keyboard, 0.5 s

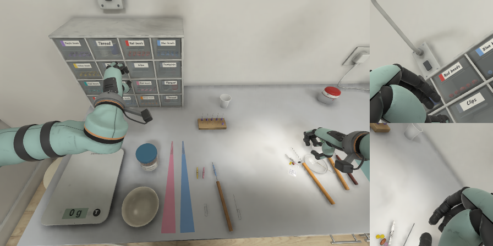R 385 408 243, 5 100 6, -10 -5 99, 7, tips 14 25 91, 15 53 91, 5 37 63. L -166 257 390, 3 50 87, 25 84 -49, 19, tips 13 -23 104, 18 -55 105, 4 -55 105. Camera 483, 1 76 65, 100 -1 0

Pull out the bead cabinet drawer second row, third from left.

R> a1 f21 s5 k2 e1 l6 L> d15 f19 w19 i12 e2 j12
